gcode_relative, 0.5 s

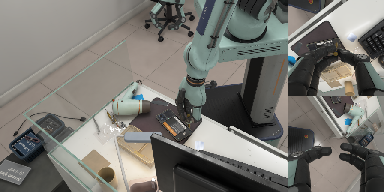R 378 79 225, 30 29 -91, 94 3 33, 20, tips 0 -22 158, 15 20 160, -15 20 160. L 357 490 101, 15 0 -99, -32 95 -4, 0, tips 0 11 177, 15 -7 173, -15 -4 174. Camera 476 1134 886, 3 -71 -71, -99 7 -11

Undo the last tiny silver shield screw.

T1 G91 G1 X0.0 Y0.0 Z0.0 A0.0 B0.0 C0.0 S20.2
T2 G91 G1 X-2.9 Y4.9 Z0.1 A0.1 B0.2 C35.8 S0.0
